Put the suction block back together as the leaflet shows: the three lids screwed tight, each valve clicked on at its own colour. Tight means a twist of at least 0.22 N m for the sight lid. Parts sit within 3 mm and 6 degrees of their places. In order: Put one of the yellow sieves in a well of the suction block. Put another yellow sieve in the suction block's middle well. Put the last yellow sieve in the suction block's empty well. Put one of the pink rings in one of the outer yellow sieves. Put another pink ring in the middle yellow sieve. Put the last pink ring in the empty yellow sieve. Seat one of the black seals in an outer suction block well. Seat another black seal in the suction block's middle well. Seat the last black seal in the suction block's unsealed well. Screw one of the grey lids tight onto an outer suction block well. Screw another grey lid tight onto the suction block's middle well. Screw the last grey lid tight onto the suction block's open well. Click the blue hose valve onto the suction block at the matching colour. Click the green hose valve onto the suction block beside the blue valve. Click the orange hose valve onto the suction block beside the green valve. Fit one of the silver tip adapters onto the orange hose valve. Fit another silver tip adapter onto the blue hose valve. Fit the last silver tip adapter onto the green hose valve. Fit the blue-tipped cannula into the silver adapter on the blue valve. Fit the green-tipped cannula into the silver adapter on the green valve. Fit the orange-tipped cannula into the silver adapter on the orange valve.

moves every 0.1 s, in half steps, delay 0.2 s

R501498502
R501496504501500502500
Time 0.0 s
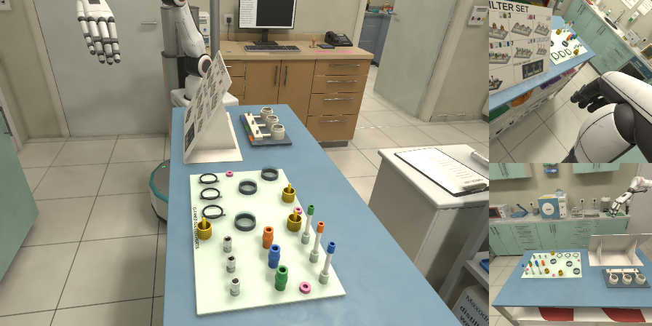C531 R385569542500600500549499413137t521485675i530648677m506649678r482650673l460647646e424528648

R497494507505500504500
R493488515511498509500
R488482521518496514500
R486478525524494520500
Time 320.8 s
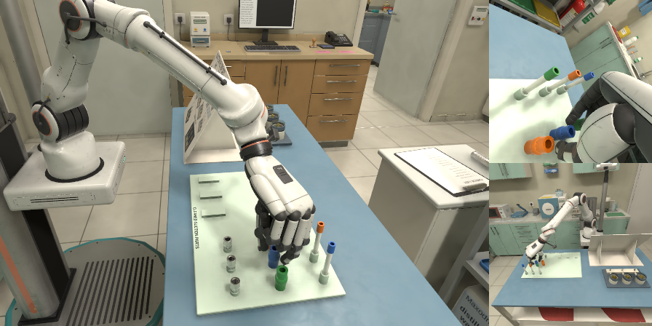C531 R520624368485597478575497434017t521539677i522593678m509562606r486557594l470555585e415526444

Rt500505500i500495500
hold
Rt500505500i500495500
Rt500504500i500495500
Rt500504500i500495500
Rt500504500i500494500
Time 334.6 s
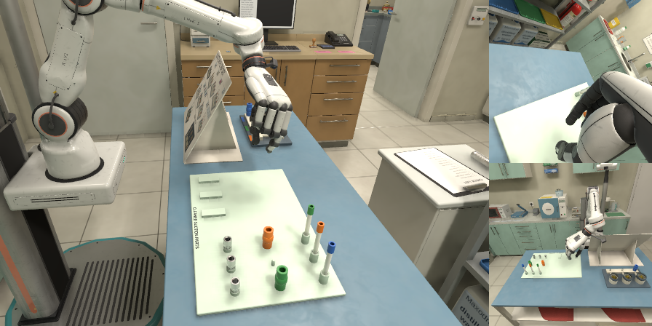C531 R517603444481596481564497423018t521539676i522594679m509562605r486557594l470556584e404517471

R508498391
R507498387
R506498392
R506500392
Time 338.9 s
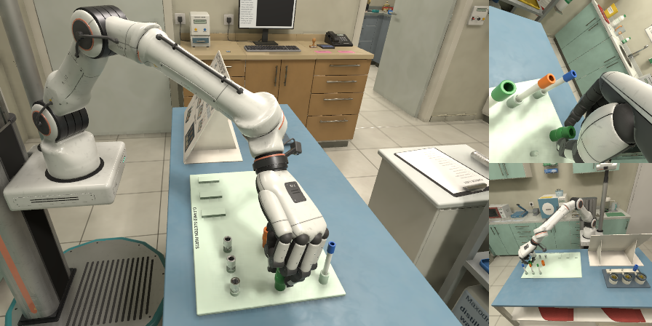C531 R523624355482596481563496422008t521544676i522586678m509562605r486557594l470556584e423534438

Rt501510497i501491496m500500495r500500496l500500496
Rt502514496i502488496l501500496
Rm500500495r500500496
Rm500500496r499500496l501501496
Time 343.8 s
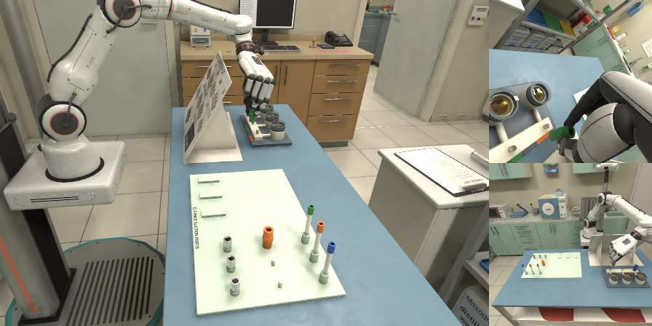C531 R511609520482596479564495423007t521546676i523583678m509564589r486561580l469559572e414528499

R498502524
R499500508
hold
hold
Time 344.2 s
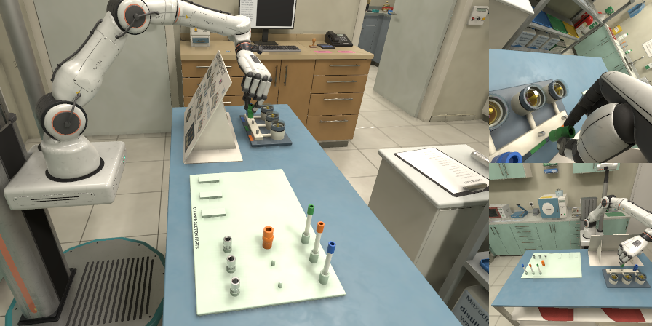C531 R510611533482596479564495423007t521546676i523583678m509564589r486561580l469559572e417533505

hold
hold
hold
R498498494
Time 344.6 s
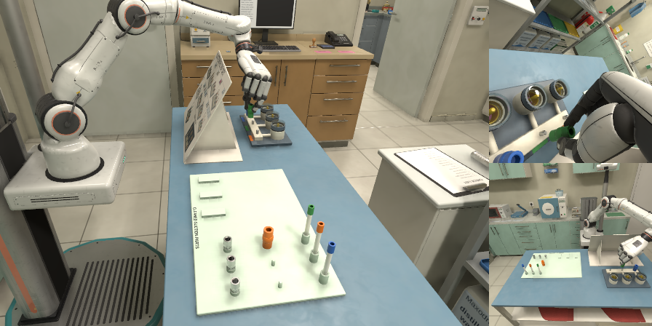C531 R510611533482596480564496423007t521546676i523583678m509564589r486561580l469559572e417533505

hold
R499498496
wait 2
R503500500
R508502504
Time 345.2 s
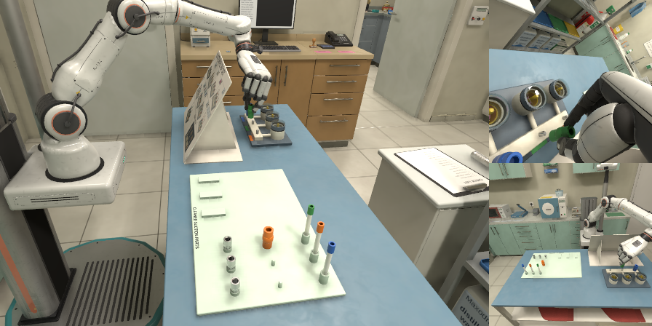C531 R511611533482596480564496423007t521546676i523583678m509564589r486561580l469559572e417533505

R510504507
R510506507
R505506504
R500508500
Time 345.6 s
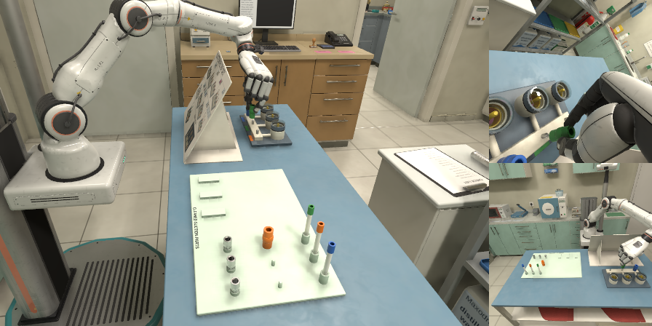C531 R512612534482596480564496423007t521546676i523583678m509564589r486561580l469559572e418535506

R498510497
R498510497
R499506498
R499500498t503512497
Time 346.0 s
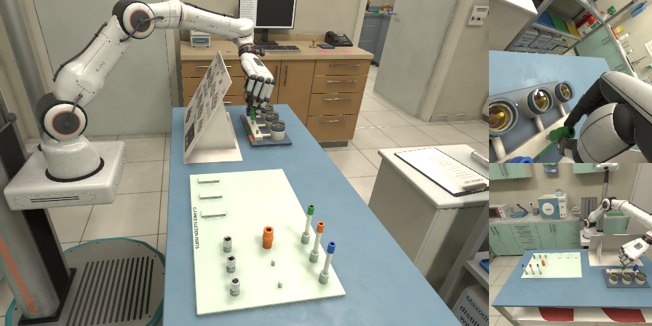C531 R513614534482596480564496423007t521546676i523583678m509564589r486561580l469559572e419536507

hold
hold
R498502497t502514497i502487496
R498508497t502514496
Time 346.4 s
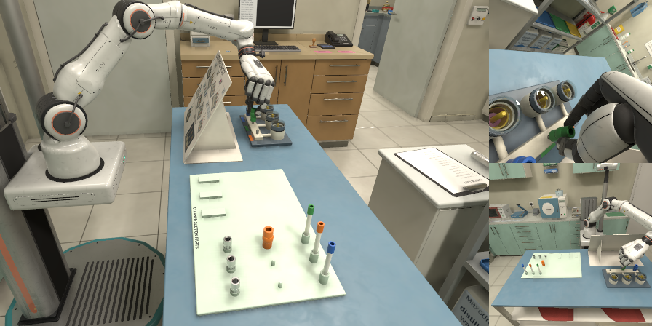C531 R513615534482596480564496423007t522546676i523583678m509564589r486561580l469559572e419537507

R499512498t502515496i502486495
R499514498
R499520498
R498520497
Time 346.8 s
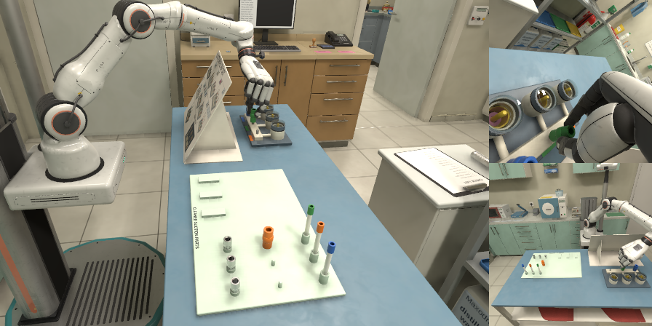C531 R513616534482596480564496423006t522546676i523584678m509564589r486561580l469559572e419537507

R498520497
R498522497
hold
R496514498498500501500
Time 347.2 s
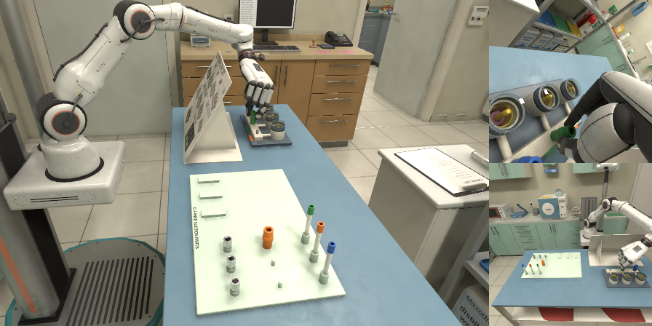C531 R513619535482596480564496423006t521546676i522584677m509564589r486561580l469559572e420537508

hold
R498514497
Rt504513497i502486496
R498506497t504511497i502488497
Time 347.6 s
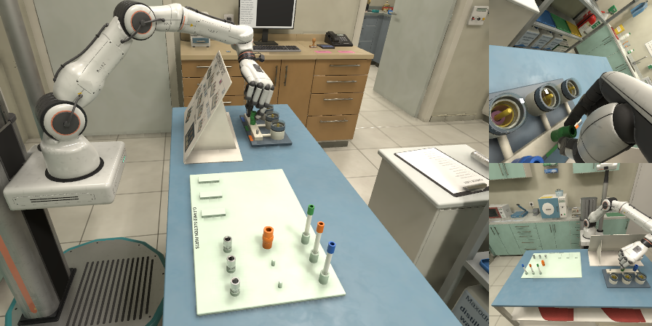C531 R513619535482596479564495423006t520547676i522584677m509564589r486561580l469559572e420538508

R498496497i501489497
R498496497t504510498i502490497
R498496497t503509498
hold
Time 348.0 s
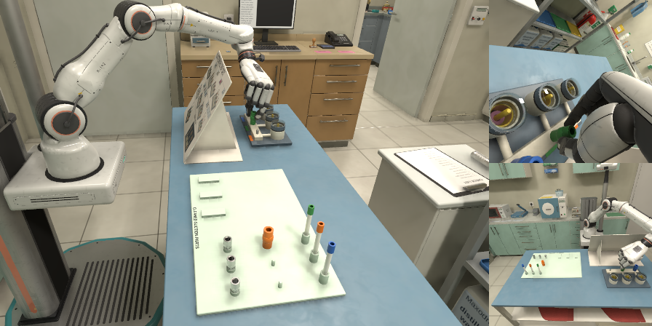C531 R513618534482596479564496423006t521546676i522584678m509563589r486561580l469559572e420538508

R499496498i501491497
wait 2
R498496497t502509498
R496496495
Ri501492498
hold
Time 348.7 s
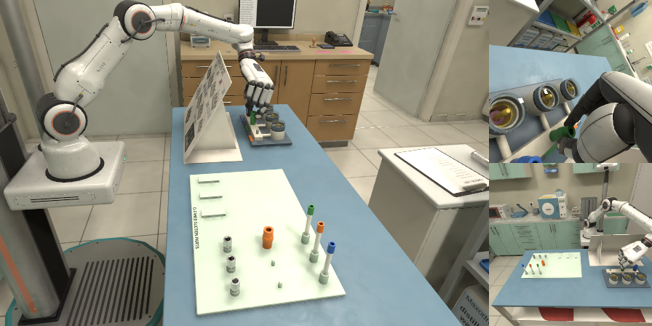C531 R513618534482596479564496423007t522546676i523584678m509563589r486561580l469559572e420537508

hold
R498498497t501505499i501496499
Rt500499500i500500499
Ri500501500
Rt500498500i500502500
Rt500498500i499502500
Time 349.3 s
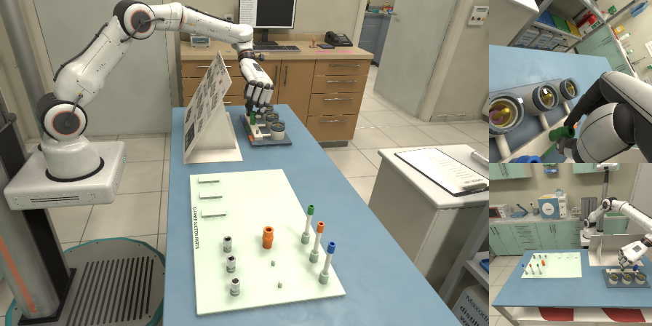C531 R513618534482596479564496423008t522545677i523584678m509563589r486561580l469559572e420537507

Rt500497500i499503500
Rt500495500i499506500m500499506r500499502l501498504
Rt499497500i499506500r500497509l500498504
Rm500499511r500499507l501498508
Rr500499504l501498506
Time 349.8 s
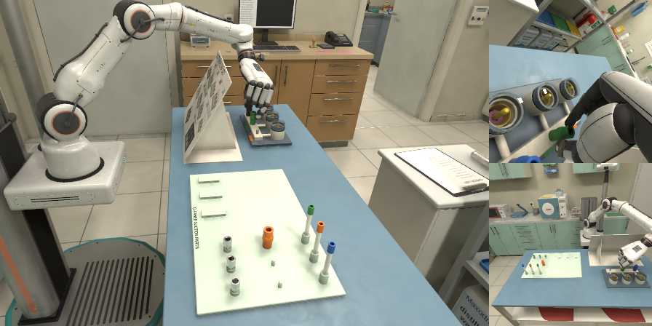C531 R513618534482596479564496423014t522541677i522589678m509563590r486561580l469559573e420537507

R499490498i500501500m499501506r500500503l500500504
R499478498m499500503l500500502
R498456497m499500503r500500503l500500503
R498430494m500500503r500500503l501499503
